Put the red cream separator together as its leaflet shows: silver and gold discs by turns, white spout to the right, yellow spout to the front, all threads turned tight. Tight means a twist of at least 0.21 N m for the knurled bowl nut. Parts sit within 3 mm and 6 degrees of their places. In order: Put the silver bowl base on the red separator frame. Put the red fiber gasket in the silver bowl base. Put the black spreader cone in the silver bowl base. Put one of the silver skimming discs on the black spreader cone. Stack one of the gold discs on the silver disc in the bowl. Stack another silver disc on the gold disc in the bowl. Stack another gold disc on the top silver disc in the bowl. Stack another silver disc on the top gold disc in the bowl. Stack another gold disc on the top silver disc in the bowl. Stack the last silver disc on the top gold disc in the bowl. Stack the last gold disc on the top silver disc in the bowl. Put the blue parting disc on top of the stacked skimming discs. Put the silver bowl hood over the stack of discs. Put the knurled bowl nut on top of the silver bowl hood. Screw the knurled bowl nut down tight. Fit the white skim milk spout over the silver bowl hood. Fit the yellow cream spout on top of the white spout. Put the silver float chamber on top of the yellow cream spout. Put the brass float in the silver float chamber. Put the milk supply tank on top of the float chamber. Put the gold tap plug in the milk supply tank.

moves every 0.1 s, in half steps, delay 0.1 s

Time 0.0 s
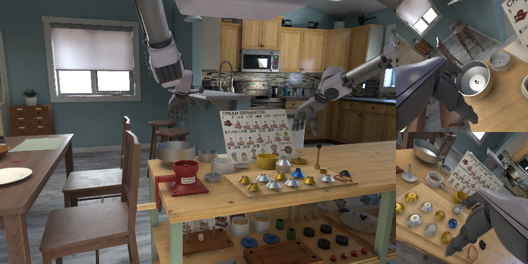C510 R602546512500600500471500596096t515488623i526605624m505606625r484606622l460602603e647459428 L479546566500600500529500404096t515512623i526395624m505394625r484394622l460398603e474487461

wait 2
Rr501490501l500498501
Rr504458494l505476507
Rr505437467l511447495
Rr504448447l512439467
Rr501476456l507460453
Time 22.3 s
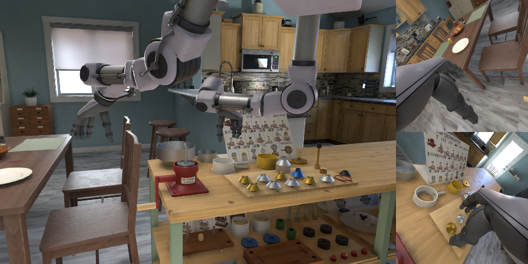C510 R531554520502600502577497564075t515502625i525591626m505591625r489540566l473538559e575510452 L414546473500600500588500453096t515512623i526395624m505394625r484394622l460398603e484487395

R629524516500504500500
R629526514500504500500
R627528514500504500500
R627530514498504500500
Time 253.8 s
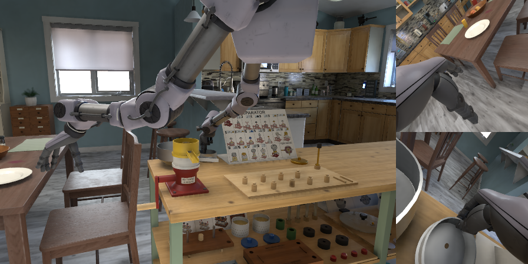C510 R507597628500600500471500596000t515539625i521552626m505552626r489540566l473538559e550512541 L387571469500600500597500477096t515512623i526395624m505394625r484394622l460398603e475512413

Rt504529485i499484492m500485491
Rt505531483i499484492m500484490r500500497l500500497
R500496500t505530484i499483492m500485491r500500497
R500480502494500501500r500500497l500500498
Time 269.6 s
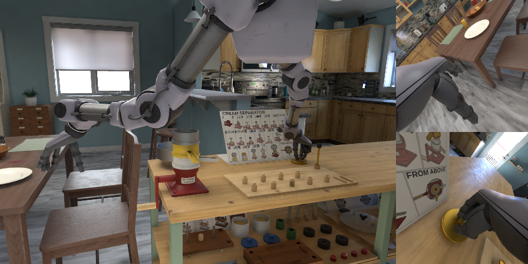C510 R634600605500600500585500552017t515531624i522562626m505563625r489540566l473538559e597495533 L387571470500600500597500477096t515512623i526395624m505394625r484394622l460398603e475512413

Rt500504500i499494500m500495500
Rt500504500i499494499m500495500
Rt500499500i500499499m500495500
Rt501504499i500496499m500499500
Rt501509497i500495498m500498498r500500498l500500499
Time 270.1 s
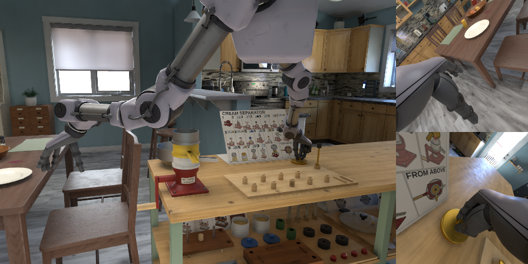C510 R634599605500600500585500552011t515532625i521557626m505557626r489540566l473538559e597495533 L387571470500600500597500477096t515512623i526395624m505394625r484394622l460398603e475512413

Rt501511497r500500497l500500497
hold
Ri500494499m500497499r500500497
Rr500500497l500500498
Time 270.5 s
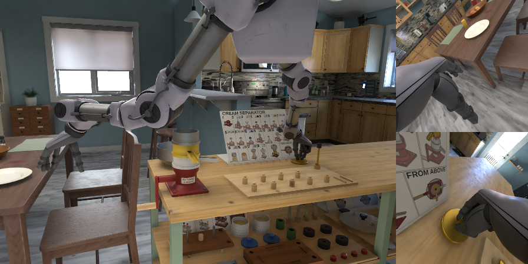C510 R634600605500600500585500552009t515534624i521557626m505558625r489540563l473538556e597495533 L387571470500600500597500477096t515512623i526395624m505394625r484394622l460398603e475512413

Rm500496498l500500498
R500496500t501510497r500500497l500500498
R500480500i500494498l500501498
R494466501500502500500t502511497r500501497l500501498
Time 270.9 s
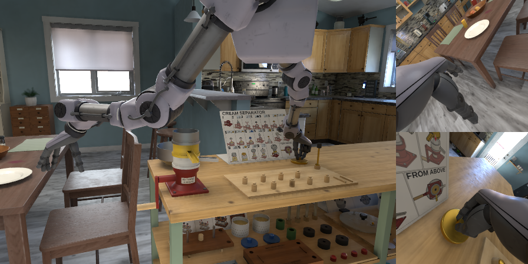C510 R634599605500600500585500552008t514534624i521556626m505558625r489540560l473538554e598494533 L387571470500600500597500477096t515512623i526395624m505394625r484394622l460398603e475512413

R461470495500514500500l500501498
R422484486500530500500m500496498r500501498l500501498
R384496478498536500500t502512496i499493497m500495498r500501498
R368500474498534500500l500501499
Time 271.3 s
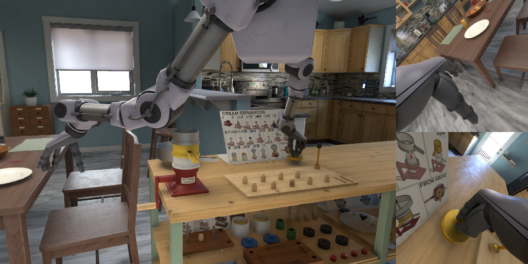C510 R627594604500600501590500544008t515534624i521556626m505558625r488541557l472539552e601483538 L387571470500600500597500477096t515512623i526395624m505394625r484394622l460398603e475512413

R364498473498526500500r500501499
R365494471498520500500
R365488471
R363482471
